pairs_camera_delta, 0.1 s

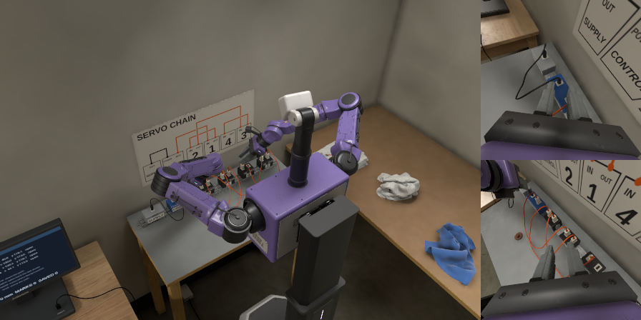R 9 -7 2012, -68 57 46, -7 -67 74, 26. L -258 120 1944, -69 50 52, 6 -67 74, 26. Base. Camera 1550, 0 -74 -67

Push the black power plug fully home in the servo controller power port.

R: position x=+0 y=+0 z=+0 | L: position x=-4 y=+7 z=+9 rotation rx=+0.0 ry=-1.5 rz=-1.4 | base forward=+0 left=+0 turn_left=+0.0
